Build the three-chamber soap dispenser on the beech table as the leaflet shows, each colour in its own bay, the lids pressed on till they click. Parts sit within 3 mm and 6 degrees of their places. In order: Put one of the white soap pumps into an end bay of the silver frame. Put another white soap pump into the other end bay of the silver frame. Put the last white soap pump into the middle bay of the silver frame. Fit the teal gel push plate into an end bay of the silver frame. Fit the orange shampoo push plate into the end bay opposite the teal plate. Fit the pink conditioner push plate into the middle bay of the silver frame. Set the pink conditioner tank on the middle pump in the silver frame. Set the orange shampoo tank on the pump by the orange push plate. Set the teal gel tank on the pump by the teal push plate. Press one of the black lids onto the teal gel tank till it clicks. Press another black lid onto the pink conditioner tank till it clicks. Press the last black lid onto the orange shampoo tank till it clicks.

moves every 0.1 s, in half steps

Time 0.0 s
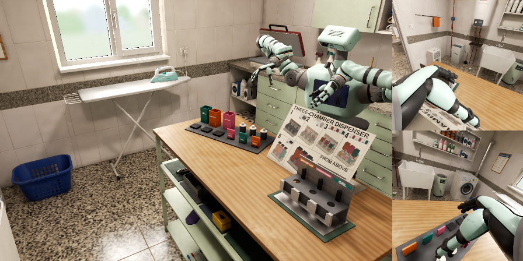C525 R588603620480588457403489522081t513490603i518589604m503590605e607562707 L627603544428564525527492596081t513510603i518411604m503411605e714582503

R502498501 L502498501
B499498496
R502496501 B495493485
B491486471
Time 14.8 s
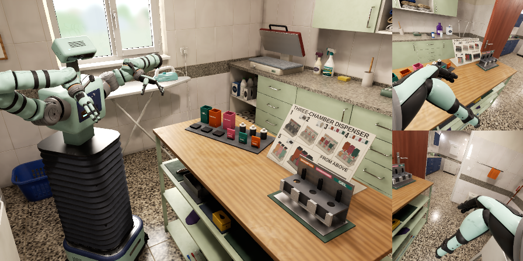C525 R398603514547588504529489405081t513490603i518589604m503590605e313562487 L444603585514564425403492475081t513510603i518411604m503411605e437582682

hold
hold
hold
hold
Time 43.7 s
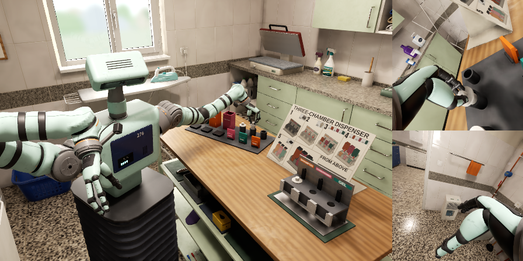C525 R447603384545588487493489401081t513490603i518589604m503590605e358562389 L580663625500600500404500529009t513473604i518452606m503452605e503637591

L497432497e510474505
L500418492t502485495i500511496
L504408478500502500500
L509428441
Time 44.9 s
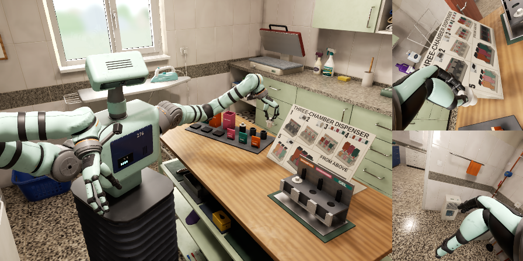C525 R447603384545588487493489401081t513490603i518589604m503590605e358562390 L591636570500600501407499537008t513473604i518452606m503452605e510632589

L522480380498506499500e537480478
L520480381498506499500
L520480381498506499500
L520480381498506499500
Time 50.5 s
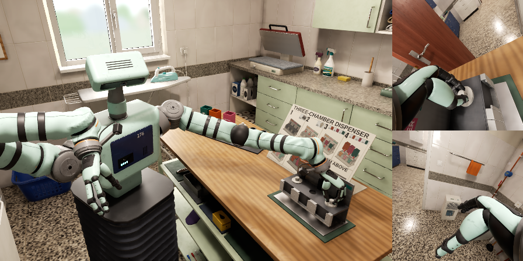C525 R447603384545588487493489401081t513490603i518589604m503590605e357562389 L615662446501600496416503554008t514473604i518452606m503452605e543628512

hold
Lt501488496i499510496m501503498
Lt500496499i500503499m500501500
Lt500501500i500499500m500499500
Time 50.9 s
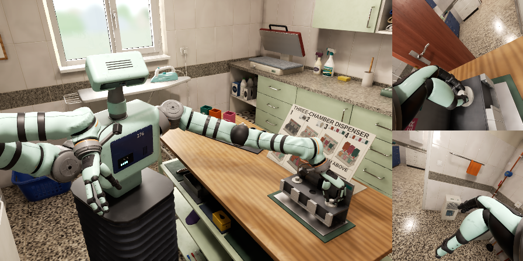C525 R447603383545588487493489401081t513490603i518589604m503590605e357562389 L615662446501600496416503553009t513473604i518451606m503452605e543628512

Lt500501500i500499500
Lt500502500i500498500m500498500
Lt500502500i500498500m500498500
Lt500506500i500493500m500493500
Li499493499m500493500
Lt500503500
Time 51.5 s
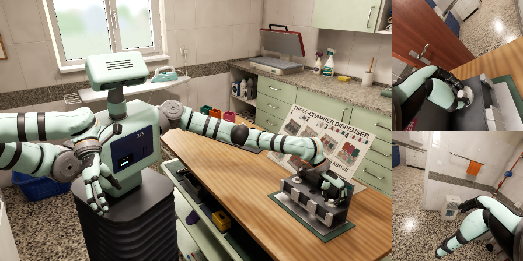C525 R447603383545588487493489401081t513490603i518589604m503590605e357562389 L615662446501600496416503553022t513479605i518444606m503445605e543628512

hold
Lt500499500
hold
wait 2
Le492514486
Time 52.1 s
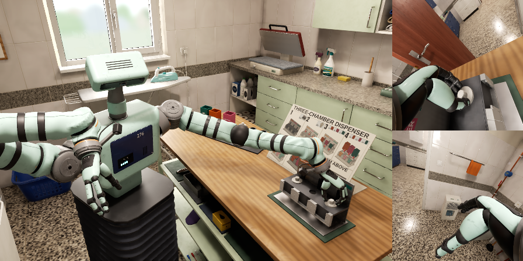C525 R447603383545588487493489401081t513490603i518589604m503590605e357562389 L615662446501600496416503553024t513479605i517442605m503443605e543628512

Le487524477
Le486522475
Le486520475
hold
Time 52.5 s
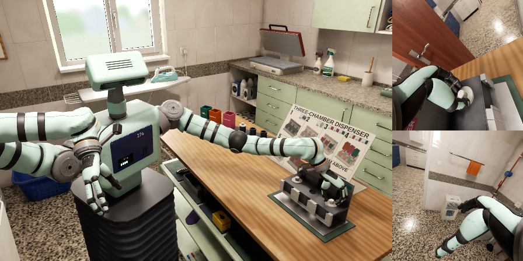C525 R447603383545588487493489401081t513490603i518589604m503590605e358562390 L615663446501600496416503554024t513479605i517442605m503443605e540633507

hold
hold
L499460502t500503500i500497500m500497500
L499422502
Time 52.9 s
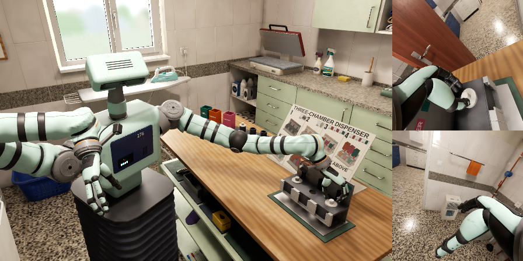C525 R447603383545588487493489401081t513490603i518589604m503590605e357562389 L615657446501600496416503553027t513480605i518441605m503441605e540632506

L497400503m500497500
L492388509
L488396535500498500500
L482416566
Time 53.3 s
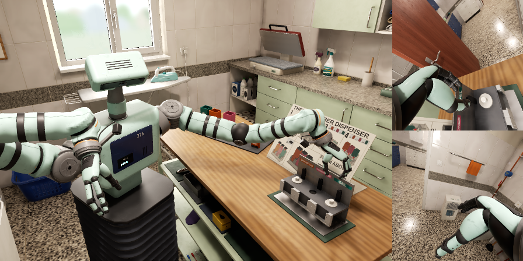C525 R447603383545588487493489401081t513490603i518589604m503590605e357562389 L613635451502600496415504553030t513482605i518439605m503439605e543624507

L476456593500496500500
L473490609502496501500
L470510616502496501500
L470516616501496502500
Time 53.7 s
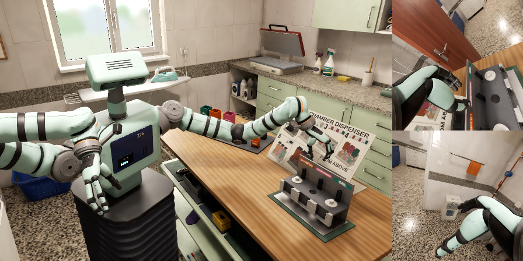C525 R447603384545588487493489401081t513490603i518589604m503590605e357563389 L608633474503600496414504550030t513482605i518439605m503439605e543633524

L470518614501496504500
L470516614503496503500
L470516614503496503500e473530582
L470518614501496504500e467528577
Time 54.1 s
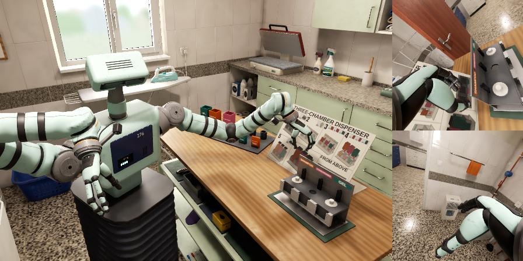C525 R447603384545588487493489401081t513490603i518589604m503590605e357563389 L601637499502600497412503547030t513482605i518439605m503439605e537641544

L470518614501494502500e461524579
L470516614502494501500e458520575
L469516612503496503500e456518568
L470516614503496503500e454518562
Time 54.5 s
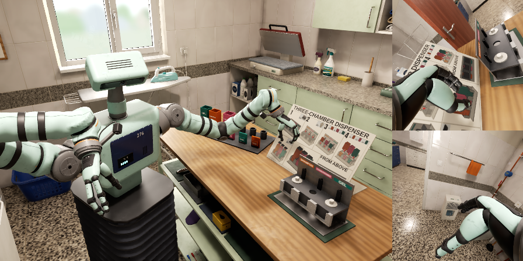C525 R447603384545588487493489401081t513490603i518589604m503590605e358562389 L595641524502600497410503544030t513482605i518439605m503439605e528646560

L470516614502496501500e452518556
L469518612502496501500e453518550
L470516614502494501500e453516544
L470516614e455514539
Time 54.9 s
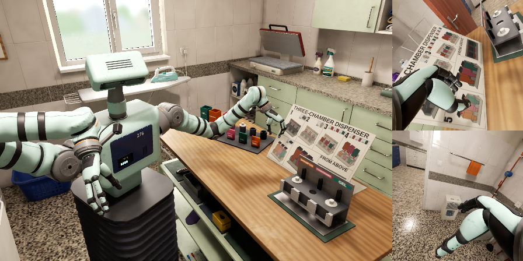C525 R447603384545588487493489401081t513490603i518589604m503590605e358562389 L589645549502600498409502541030t513482605i518439605m503439605e517650571

L468516614501496502500e458512534
L468516614501494502500e461508529
L470516614502494501500e464506526
L470516614502496501500e470502524
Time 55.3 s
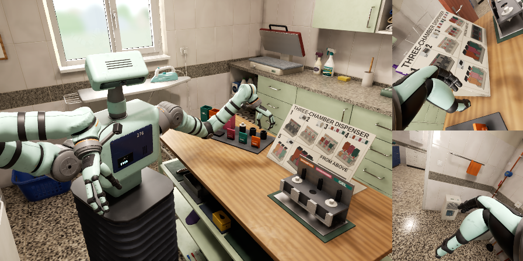C525 R447603384545588487493489401081t513490603i518589604m503590605e358562390 L584648571501600498408502538030t513482605i518439605m503439605e509653577

L468516614502496501500e473498523
L467516612502494501500e477494522
L469516612502494501500e483490520
L470516614502494501500e489484520
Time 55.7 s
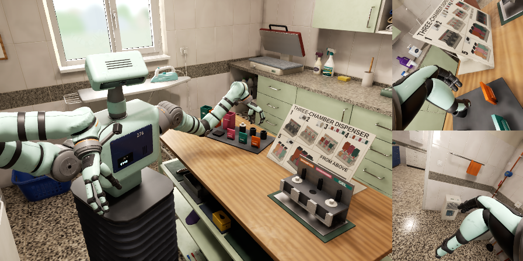C525 R447603384545588487493489401081t513490603i518589604m503590605e358562389 L577652596501600498406502535030t513482605i518439605m503439605e504651582

L470516614e492478523
L469516612504496501500e495472525
L469514612504494501500e497464524
L469514610504494501500
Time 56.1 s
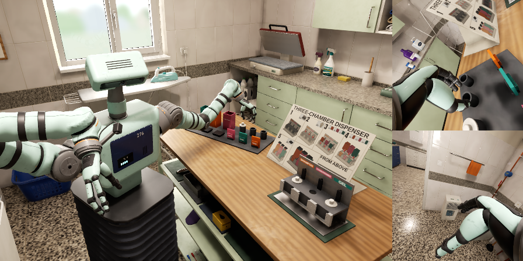C525 R447603384545588487493489401081t513490603i518589604m503590605e358562389 L570657624500600498405501532030t513482605i518439605m503439605e503645587

L473512590504496501500
L481506567504496501500
L488502537
hold
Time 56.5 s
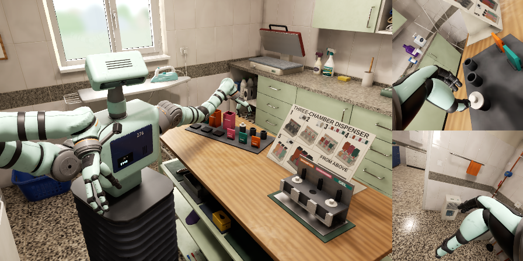C525 R447603384545588487493489401081t513490603i518589604m503590605e358562389 L567659636500600500405500530030t513482605i518439605m503439605e503636592

hold
hold
hold
L498496501
L498508501
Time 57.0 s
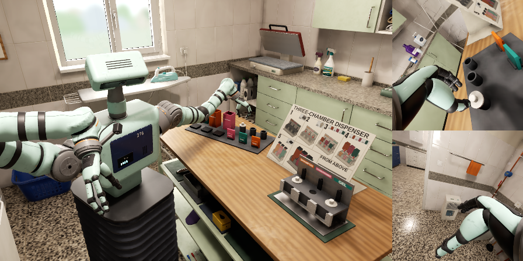C525 R447603384545588487493489401081t513490603i518589604m503590605e358562390 L567659636500600501405500530030t513482605i518439605m503439605e503636592

L498530499
L497544497
L499546498
L499534498
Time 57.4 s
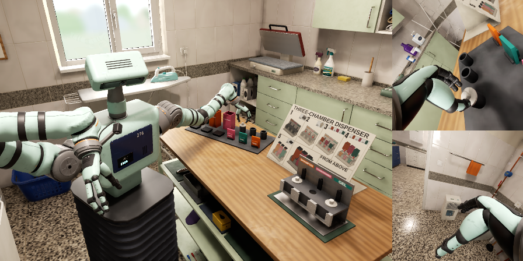C525 R447603384545588487493489401081t513490603i518589604m503590605e358562390 L567668636500600500405500530030t513482605i518439605m503439605e502640590

hold
L498500499
hold
L498496499
hold
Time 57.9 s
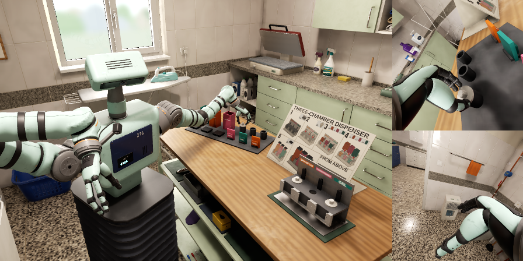C525 R447603384545588487493489401081t513490603i518589604m503590605e358562389 L567670636500600501405500530030t513482605i518439605m503439605e502641590

hold
L499496498
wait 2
Lt500496500i500502500m500503500
Lt500494500i500504500m500505500
L498496499
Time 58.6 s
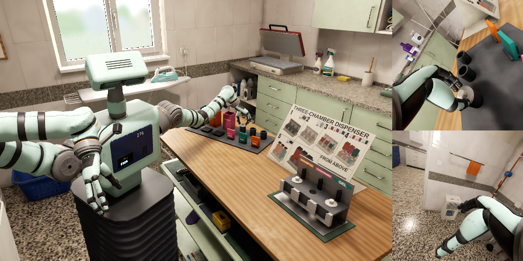C525 R447603384545588487493489401081t513490603i518589604m503590605e358562389 L567670636500600501405500530025t513479605i517441605m503442605e502641590

Lt500495500i500504500m500505500
Lt500496500i500504500m500505500
Lt500496500i500504500m500505500
Lt499496500i500504500m500505500
